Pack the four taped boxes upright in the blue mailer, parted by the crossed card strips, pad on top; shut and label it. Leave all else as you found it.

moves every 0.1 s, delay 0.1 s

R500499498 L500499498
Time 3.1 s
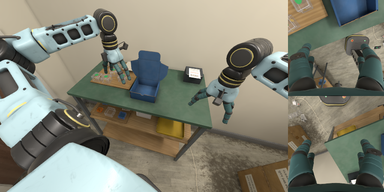C547 R569586312500600500422500563112t519434631i519566631m481566631r481434631e601543244 L471579359500600500578500437112t519566631i519434631m481434631r481566631e411537312 E539547

B501503499
B503510497
L499500499 B505520494
B508531492
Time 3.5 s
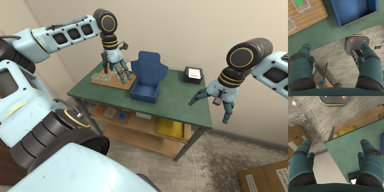C546 R569586313500600500422500563112t519434631i519566631m481566631r481434631e601543244 L470579359500600500578500437112t519566631i519434631m481434631r481566631e411537312 E539547

B511540489
R497500502 B513548487
B515553485
B516557484
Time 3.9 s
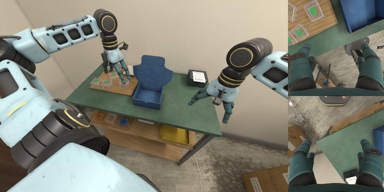C547 R569586313500600500422500563112t519434631i519566631m481566631r481434631e602543242 L470579359500600500578500437112t519566631i519434631m481434631r481566631e412537310 E539547

B517558483
B516558483
B516556484
B514553485
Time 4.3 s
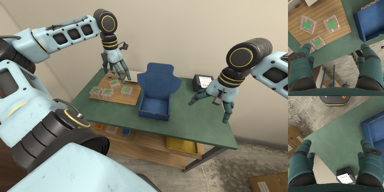C547 R569586312500600500422500563112t519434631i519566631m481566631r481434631e601543243 L471579359500600499578500437112t519566631i519434631m481434631r481566631e411537312 E539547

B513547487
B510539489
B508530492
B506521494
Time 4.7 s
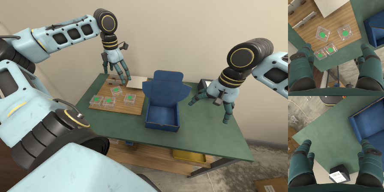C547 R569586312500600500422500563112t519434631i519566631m481566631r481434631e603543241 L471579358500600499578499437112t519566631i519434631m481434631r481566631e413537310 E539547

B503510497
hold
hold
hold
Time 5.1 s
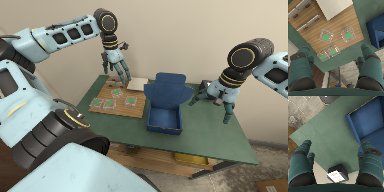C547 R569586312500600500422500563112t519434631i519566631m481566631r481434631e601543243 L471579358500600500578500437112t519566631i519434631m481434631r481566631e411537312 E539547

hold
hold
hold
hold
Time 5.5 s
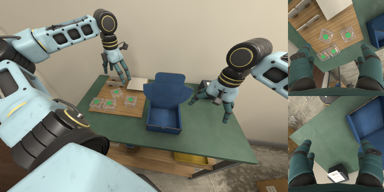C547 R569586312500600500422500563112t519434631i519566631m481566631r481434631e601543243 L471579359500600499578500437112t519566631i519434631m481434631r481566631e411537312 E539547

hold
R507502489500490500500 L498504499500512500500t500492500i500508500m500508500r500492500
R513504482500480500500 L496510501500524500500t500488500i500512500m500512500r500488500
R518506475500472500500 L495515503500534500500t500489500i500512500m500512500r500488500
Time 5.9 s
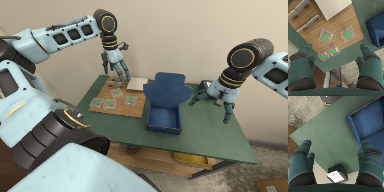C547 R571587310500600500417500556112t519434631i519566631m481566631r481434631e603544242 L470581359500600499571500430102t519559631i519440631m481440631r481560632e411538312 E539547

R520506473500470500500 L495516502500538500500t500489500i500511500m500511500r500489500
R520507472500469500500 L495516502501539500500t500495500i500503500m500503500r500497500
R519506473500471500500 L495515502501538500500t500493500i500511501m500511501r500489501
R513504480500479500500 L494515503501538500500t500497500i500504500m500504500r500496500
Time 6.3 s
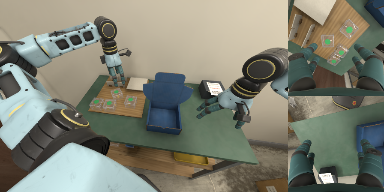C547 R577589302500600501403500524112t519434631i519566631m481566631r481434631e610546233 L468586361500600500534500406083t519549631i519450632m481450632r481550632e410540312 E539547

L494515503500538500500t500497499
R502501496499496500500 L494516503500539500500t500496500i500504500m500504500r500496500
L495516503500539500500t500485499i500522498m500522498r500478498
R500500499 L495516503500538500500t500495500i500506500m500506500r500494500
